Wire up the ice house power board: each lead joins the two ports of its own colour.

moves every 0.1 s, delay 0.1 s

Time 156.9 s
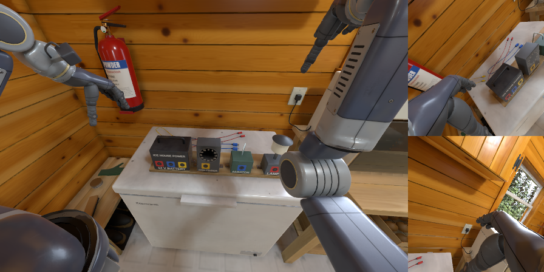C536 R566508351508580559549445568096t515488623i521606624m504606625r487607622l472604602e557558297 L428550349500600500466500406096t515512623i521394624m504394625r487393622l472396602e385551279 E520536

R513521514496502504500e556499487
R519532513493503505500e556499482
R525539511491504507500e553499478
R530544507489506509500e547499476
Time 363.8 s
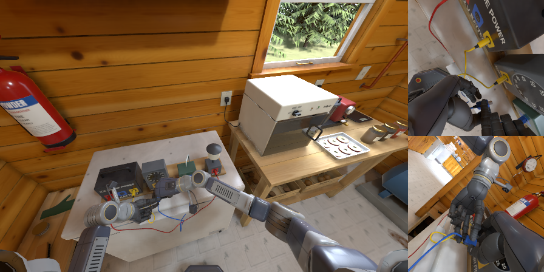C542 R449659324451586512414454480005t515532624i516559625m507545563r490543556l478542551e562621287 L447662319576542550548412501024t515473624i524434626m506434626r490460566l478461559e431631216 E500542

Lt500496500i500506500m500506500
Lt500496500i500506500m500506500
Lt500496500i500507499m500506499
Lt500498500i500501499m500501499
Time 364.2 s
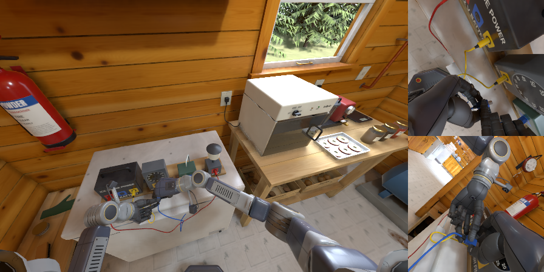C542 R449659324451586512414454480005t515532624i516559625m507545563r490543556l478542551e562621287 L447662319576542550548412501010t515467624i524442626m506442626r490460566l478461559e431631216 E500542

Lt501488496i498507497m499506497r500500499l501500499
Lt503476490i497513495m499511494r500500497l501500497
Lt504468484i496518492m499516491
Lm499516491r500500497l500500497
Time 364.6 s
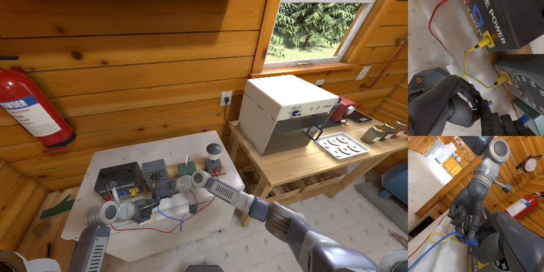C542 R449659324451586512414454480005t516533624i516559625m507545563r490543556l478542551e562621287 L447662319576542550548412501007t515465624i524443626m506443625r490460565l479461558e431631216 E500542

Lt504469485i497518492r500500497
Lr500500497l500500498
Li497519492m497517491r500500497l501499498
hold
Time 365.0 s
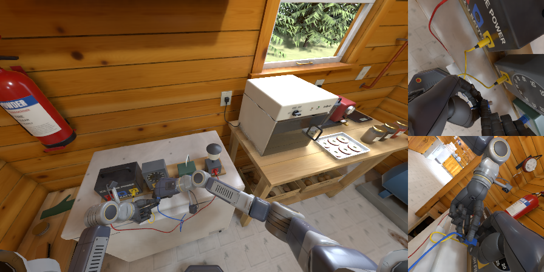C542 R449659324451586512414454480004t516533624i516559626m507545563r490543556l478542551e562621287 L447662319576542550548412501006t515464624i526444625m508443625r490460561l479460555e431631217 E500542

L501499499501500500500t504468485i492517493m496518491r500499497l500499498
L501498499
hold
Lt505467485i498520492m497518491r499499498l500499498
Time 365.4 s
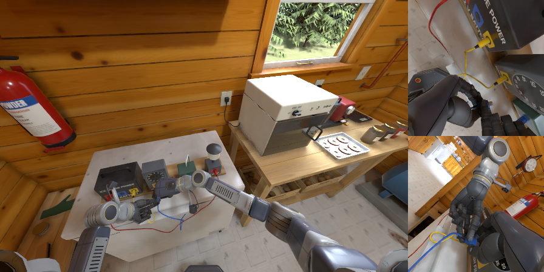C542 R449659324451586512414454480004t516533624i516559626m507545563r490543556l478542551e562621287 L447662319576542550548412500006t514464624i522444626m508444626r490459558l479459553e430630216 E500542

hold
hold
Lt504466484i495520491m496519490r500498499
hold
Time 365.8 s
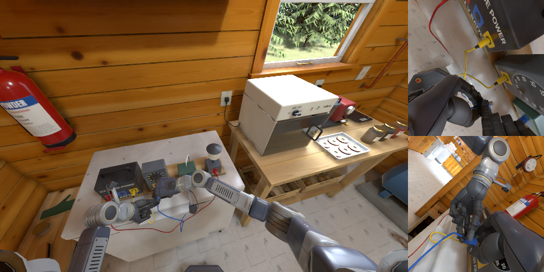C542 R449659324451586512414454480004t516533624i516559626m507545563r490543556l478542551e562621287 L447662319576542550548412500005t515464624i525444626m509444626r490458556l478458551e430630216 E500542

hold
Li490517493
hold
hold
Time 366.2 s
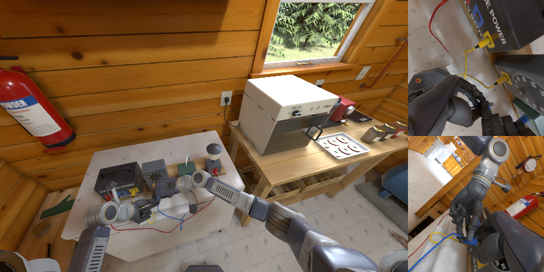C542 R449659324451586512414454480004t516533624i516559626m507545563r490543556l478542551e562621287 L447662319576542550548412501005t515465624i530446626m508444626r490457556l478458551e430630216 E500542

hold
Rt501511497i502488496
Rt500502500i500498500
Rt500499500i500501500
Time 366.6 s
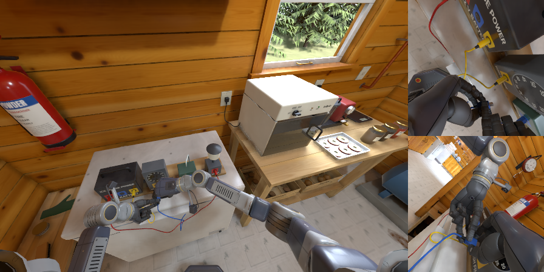C542 R449659324451586512414454480005t516533624i516559626m507545563r490543556l478542551e562621287 L447662319576542550548412501005t515465624i529446626m508444626r490457556l478458551e430630216 E500542

Rt500498500i500502500
Rt500497499i499503499
Rt500494500i499507500m500500502r500499501l500499501
Rt500495500i499507500m500501504r500500503l501498504
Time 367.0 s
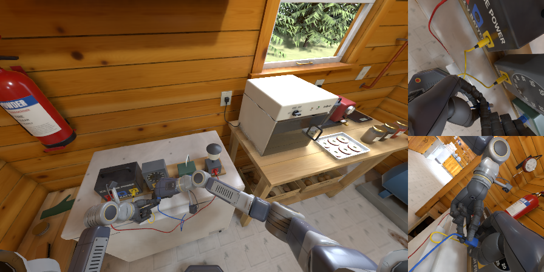C542 R449659324451586512414454480009t515530625i515562626m507545563r490543556l478542551e562621287 L447661319576542550548412500004t513465624i529447626m508443627r490457556l478458551e430630216 E500542

Rt500498500i500504500m500499505r500499504l500499503
Rm500498507r500499503l501498505
Rm500499506r500497504l500500503
R501498501i500499500m500500505r500498504l500500503
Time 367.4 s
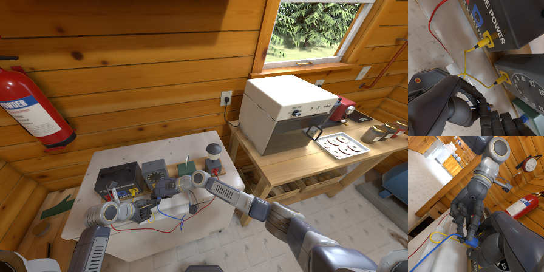C542 R449659324451586512414454480015t515526624i515568625m507544569r490542560l478540555e562621287 L447661319576542550548412500004t513465624i529448626m508443627r490457556l478458551e430630216 E500542

R501495507r500498503l500500502
R501492510r500500502
R502491509m499500501r500500502
R504489507l500500501
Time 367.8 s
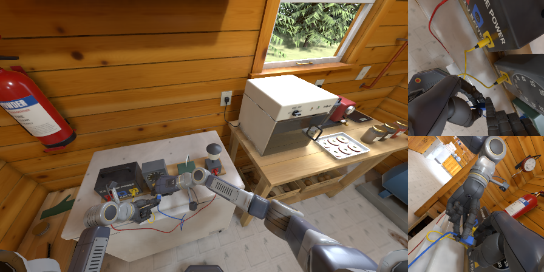C542 R449658326451586512414454480015t515526624i515567626m507544573r490539564l478540558e561620289 L447662319576542550548412500004t513465624i529448626m508443627r490457556l478458551e430630216 E500542

R506486504m500500501r500501501
R507486501
R508486500l501499501
R509485501500501500500
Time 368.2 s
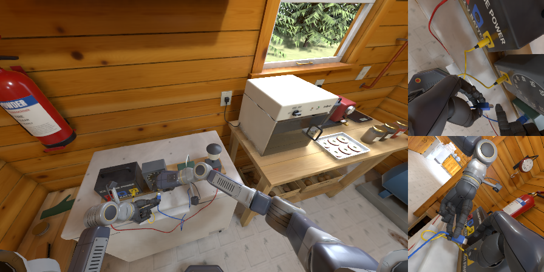C542 R451652329451586512414454480015t515526624i515567626m506544574r490540566l478540559e563619290 L447662319576542550548412500004t513465624i529448626m508443627r490457556l478458551e430630216 E500542

R512483501500503500500 L500500499
R515485501500505500500e516497498 L494500498499500498500
R516490503500507500500e517499496 L483500495498499494500
R514497506500510500500 L472500493497499490500e507506510
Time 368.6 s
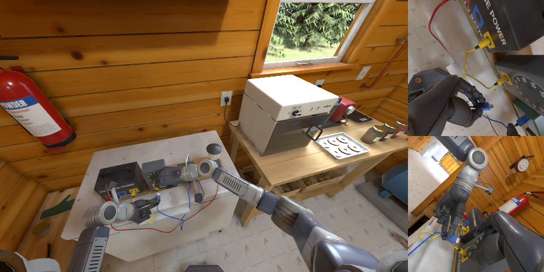C542 R456646330452586514413454484015t515526624i515567626m506544574r490540566l479539560e569618290 L446662319576541550547412501004t513465624i529448626m508443627r490457556l478458551e431631216 E500542

R511504507500511500500 L463499490495499487500e507507517
R508509508500511500500 L460500489495499484500e490501515
R506511508500511500500 L459501490495498483500e470494509
R505511507500510500500 L457502492495498484500e460490507
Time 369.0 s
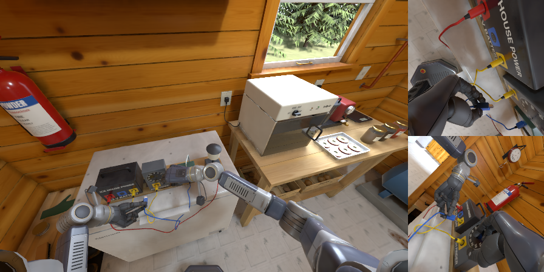C542 R461647334454586521411454498015t515526624i515567626m506544574r490540566l479539560e573620286 L431662315582529549529405508004t513465624i529448626m508443627r490457556l478458551e430632221 E500542

R504510507500508500500 L456505495495498485500
R504508505500506500500 L458508500495498485500
R503504502500504500500 L463511505496498488500
R502501500 L471513508498499491500
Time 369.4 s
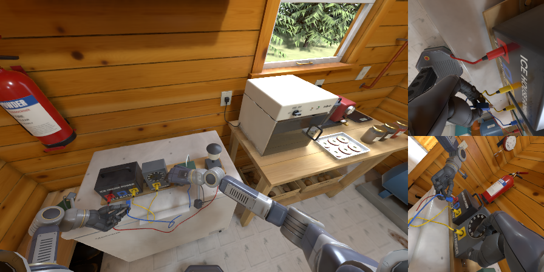C542 R463651337457586527412454509015t515526624i515567626m506544574r490540566l479539560e573622283 L413663314586512549505401516004t512465624i529448626m508443627r490457556l478458551e413626226 E500542

L481513508499499495500
L489510507499499498500
L495505503499499499500
hold
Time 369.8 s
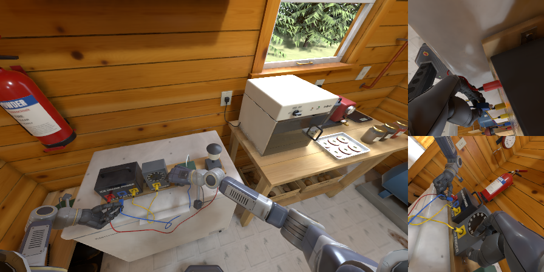C542 R463652337458587527412454511015t515526624i515567626m506544574r490540566l479539560e573622282 L403668317586505550495402518004t512465624i529448626m508443627r490457556l478458551e403621234 E500542

hold
hold
hold
hold
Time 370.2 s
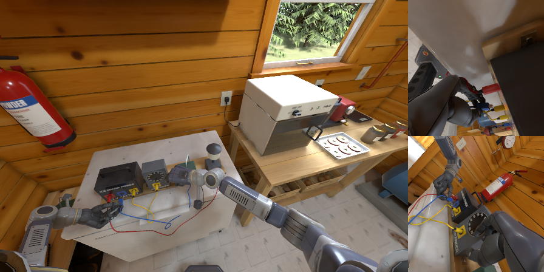C542 R463652337458586527412454510015t515526624i515567626m506544574r490540566l479539560e573622282 L402669318586505551494402519004t512465624i529448626m508443627r490457556l478458551e403621235 E500542

hold
hold
hold
hold
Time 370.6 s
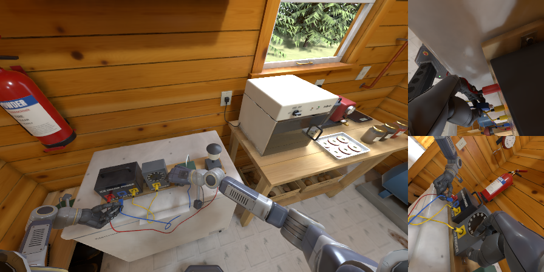C542 R463652337458587527412454510015t515526624i515567626m506544574r490540566l479539560e573622282 L402669318586505551495402519004t512465624i529448626m508443627r490457556l478458551e403621235 E500542

hold
hold
hold
hold
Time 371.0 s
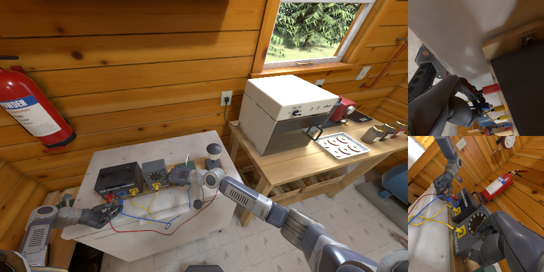C542 R463652337458587527412454510015t515526624i515567626m506544574r490540566l479539560e573622282 L402669318586505551495402519004t512465624i529448626m508443627r490457556l478458551e403621235 E500542

hold
hold
hold
hold
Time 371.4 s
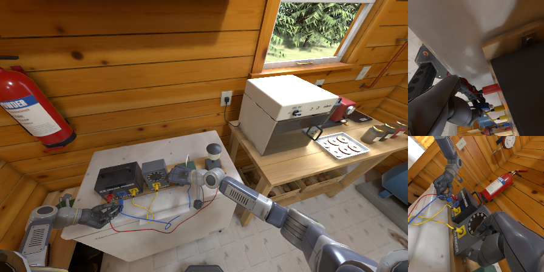C542 R463652337458587527412454510015t515526624i515567626m506544574r490540566l479539560e573622282 L402669318586505551495402519004t512465624i529448626m508443627r490457556l478458551e403621235 E500542

hold
hold
L501499499499500500500
L500499501495500498500
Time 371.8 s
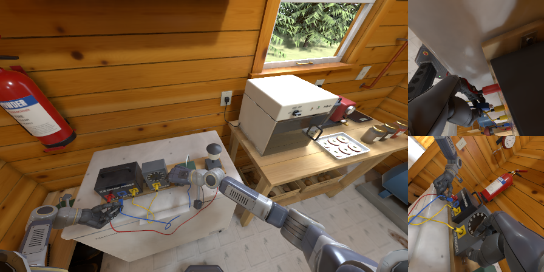C542 R463652337458587527412454510015t515526624i515567626m506544574r490540566l479539560e573622282 L402669318586505551494402519004t512465624i529448626m508443627r490457556l478458551e403621235 E500542

L499499503490500496500
L498499504488500496500
L499499504488501496500
L499499504493501497500
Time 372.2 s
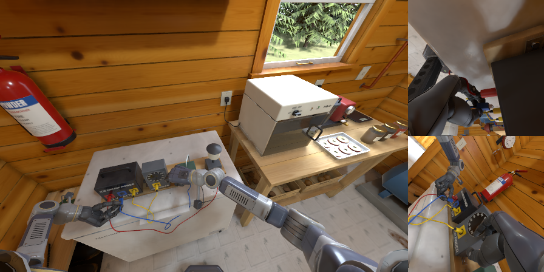C542 R463652337458587527412454510015t515526624i515567626m506544574r490540566l479539560e573622282 L402669319586507550490406531004t512465624i529448626m508443627r490457556l478458551e399618239 E500542

L499499505498500499500
L500499503
L500499502
hold
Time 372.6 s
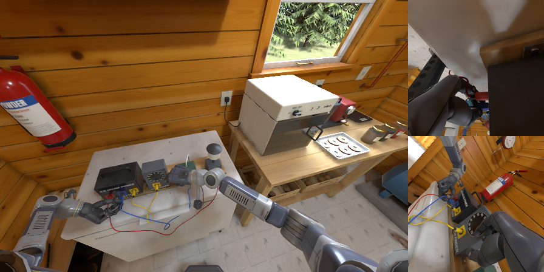C542 R463652337458587527412454510015t515526624i515567626m506544574r490540566l479539560e573622282 L401669321587508549488408538004t512465624i529448626m508443627r490457556l478458551e397616244 E500542

hold
hold
hold
hold
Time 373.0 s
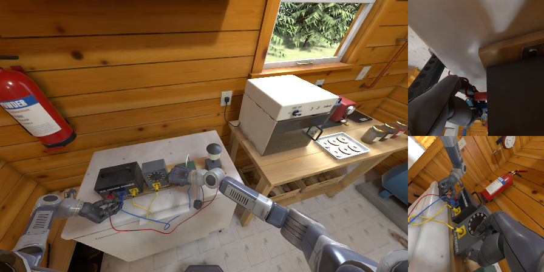C542 R463652337458587527412454510015t515526624i515567626m506544574r490540566l479539560e573622282 L401669321587508549488408537004t512465624i529448626m508443627r490457556l478458551e396616244 E500542

L501499501499499500500
L501498503498498499500
L500498504
L500498504499499500500
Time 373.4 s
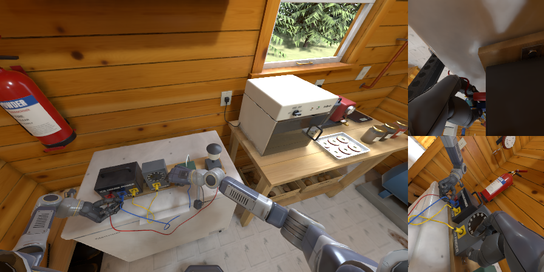C542 R463652337458587527412454510015t515526624i515567626m506544574r490540566l479539560e573622282 L401669322586509550487409539004t512465624i529448626m508443627r490457556l478458551e396616245 E500542

L500498504
L500498503
hold
L500498502
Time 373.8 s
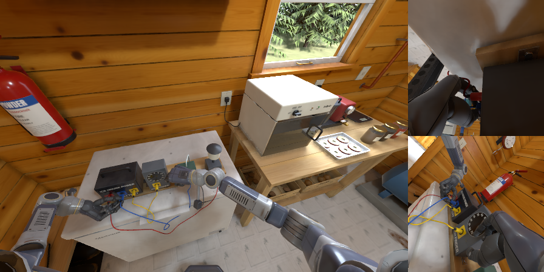C542 R463652337458586527412454510015t515526624i515567626m506544574r490540566l479539560e573622282 L400669324586509551486409540004t512465624i529448626m508443627r490457556l478458551e396615247 E500542

hold
hold
L500498503501499500500
L500498504
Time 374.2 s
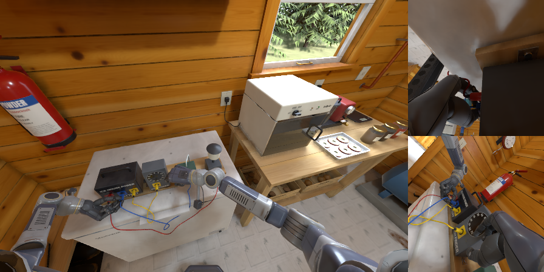C542 R463652338458586527412454510015t515526624i515567626m506544574r490540566l479539560e573622282 L400669324586509551486409540004t512465624i529448626m508443627r490457556l478458551e396615247 E500542

L499497506502499500500
L498496508502498500500
L498496509
L498496509
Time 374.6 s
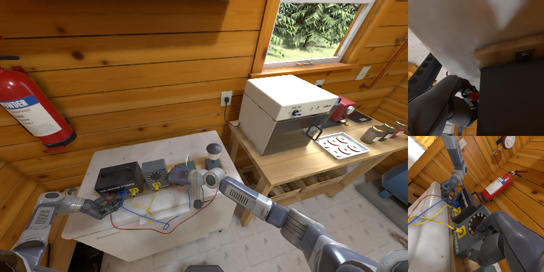C542 R463652338458586527412454510015t515526624i515567626m506544574r490540566l479539560e573622283 L400669326585508553485409539004t512464624i529448626m508443627r490457556l478458551e396615248 E500542

L498496509502499501500
L498495510
L499495510
hold
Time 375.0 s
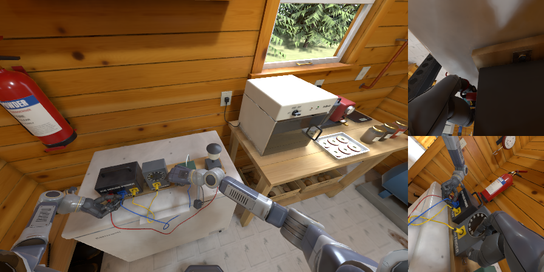C542 R463651338458586528412454510015t515526624i515567626m506544574r490540566l479539560e573622283 L399669327585509552485409539003t511462623i529447626m508441627r490457556l478458551e395615250 E500542

L499495510
L499494510
L498494509
L497495509
L498496509503498500500t508468485i490518492m497523488
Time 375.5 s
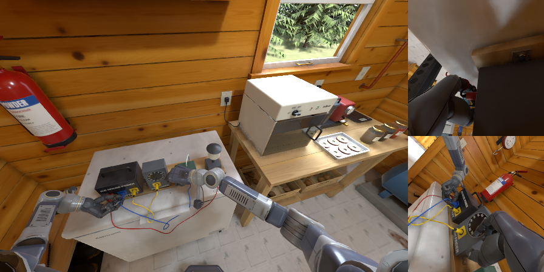C542 R463651338458586527412454510015t515526624i515567626m506544574r490540566l479539560e573622283 L399669327585509552485409540003t510462623i529447626m508441627r490457556l478458551e395615250 E500542

hold
L499497506502500501500
L501498503501501501500
L501498502
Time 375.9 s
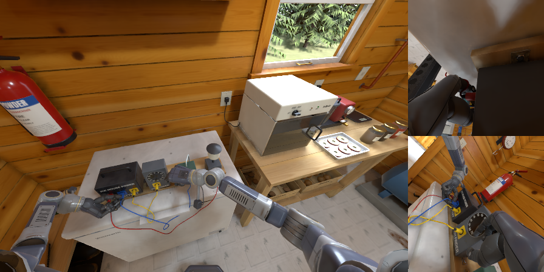C542 R463652338458586527412454510015t515526624i515567626m506544574r490540566l479539560e573622283 L399669327585509552485409539003t509462623i527446626m506441627r490457556l478458551e395615250 E500542

L501498501501501500500
hold
hold
Lt509471487i493516493m499521490r500500501l500500501
Lt507486494i496506496m500509494r500502504l500500503
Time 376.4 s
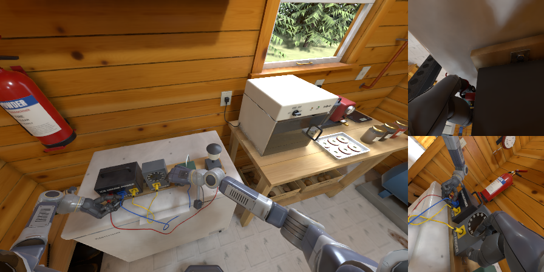C542 R463652338458587527412454510015t515526624i515567626m506544574r490540566l479539560e573622282 L399669326585509552486409540003t509462624i527446626m506441627r490457556l478458551e395614249 E500542

Lt506505500i499492499m500496497r500502507l501502507
Lt505511501i501488499m499492498r500502508l501502504
Lt506513501i499488499m500492499l500501502
Lt502509501i499490500m500494500r500501503l500500502
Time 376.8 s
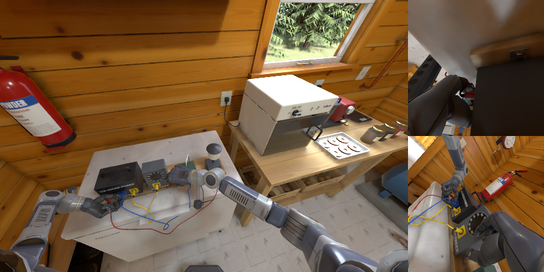C542 R463652338458586527412454510015t515526624i515567626m506544574r490540566l479539560e573622282 L399668327585509552486409539014t514467624i524439625m506436625r490459563l479460556e395614249 E500542

Lt500503500i499494499m500498500r500500502
Li500496500m500501500r500500501
L501500498l500500501
L501500497t500499500i501499500
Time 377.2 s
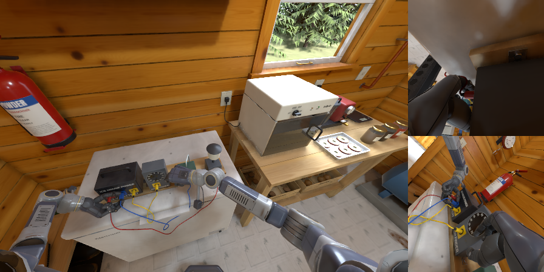C542 R463652337458587527412454510015t515526624i515567626m506544574r490540566l479539560e573622282 L399668327585509552486409539029t515475624i523430625m506431625r490460566l478460558e395614249 E500542

L500500496i501500500
L499499495i501501500
R502498498 L498499493i500501501l501501501
R503496496 L497498489i500502501
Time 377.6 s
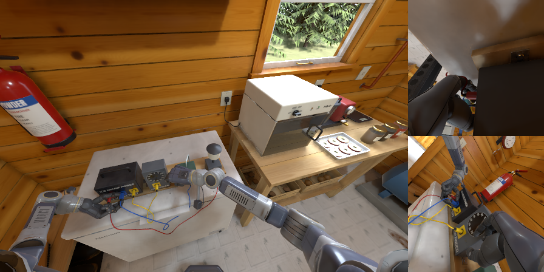C542 R463652337458587527412454510015t515526624i515567626m506544574r490540566l479539560e573622282 L399668325585509552486409539028t515474624i524430625m506432625r490460566l478460559e395614248 E500542

R505494494 L497498484
R507491493 L499497479
R509489491 L501496474i500501500
R511486488 L503494470
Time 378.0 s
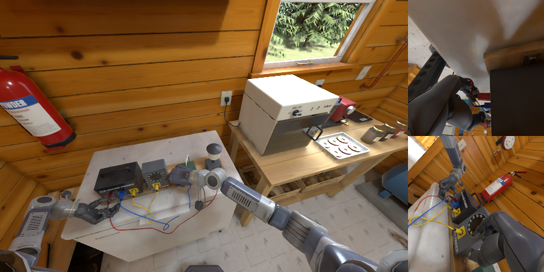C542 R465649335458587527412454510015t515526624i515567626m506544574r490540566l479539560e575623280 L397668319585509552486409539027t515474624i524432626m506432625r490460566l479461560e396615242 E500542

R513484485 L504489467
R514482484 L504481465
R515481484 L502475466e503494466
R515480483 L500469469e493482464
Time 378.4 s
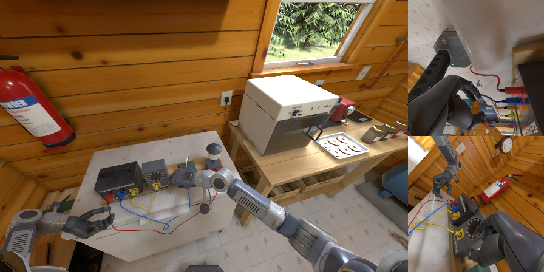C542 R470643330458586528412454510015t515526624i515567626m506544574r490540566l479539560e579625274 L399663305585509552486409539026t515474624i524433626m506432625r490460566l479461560e400618229 E500542

R515481483 L499466473e492480468
R514483485e509499491 L499466478e496486477
R511486488 L499470484
R508490492 L500476490
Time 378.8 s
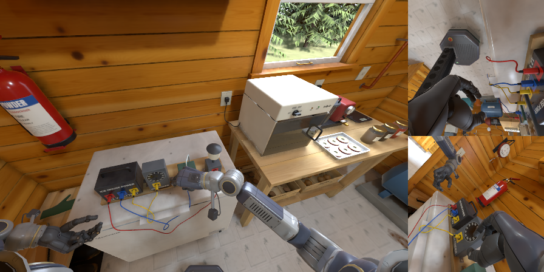C542 R476635324458586528412454511015t515526624i515567626m506544574r490540566l479539560e583626269 L398649294585509552486409539026t515474624i524433626m506432625r490460566l479461560e398611216 E500542

R505494494 L500485494
R503497497
L501498499
hold
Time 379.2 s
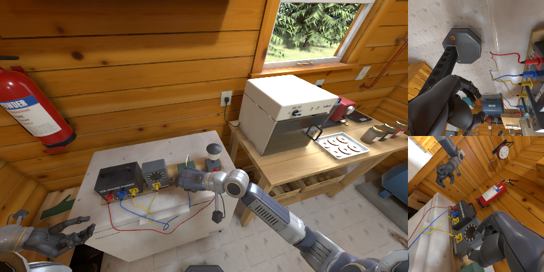C542 R478632321458587527412454511015t515526624i515567626m506544574r490540566l479539560e584626267 L397642291585509552486409539026t515474624i524433626m506432625r490460566l479461560e398609213 E500542

hold
hold
hold
hold
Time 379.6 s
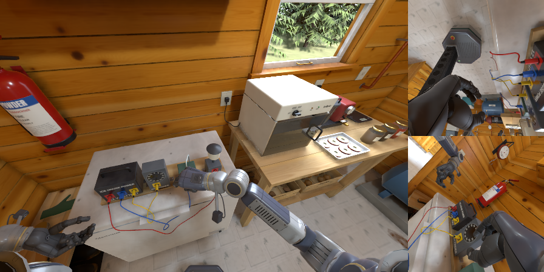C542 R478632321458587527412454510015t515526624i515567626m506544574r490540566l479539560e584626267 L398642291585509552486409539026t515474624i524433626m506432625r490460566l479461560e398610213 E500542

hold
hold
hold
hold
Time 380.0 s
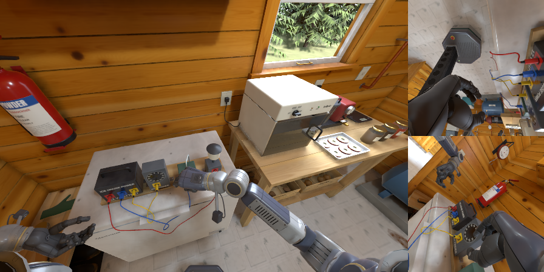C542 R478632321458587527412454510015t515526624i515567626m506544574r490540566l479539560e584626267 L398642291585509552486409539026t515474624i524433626m506432625r490460566l479461560e398610213 E500542

done
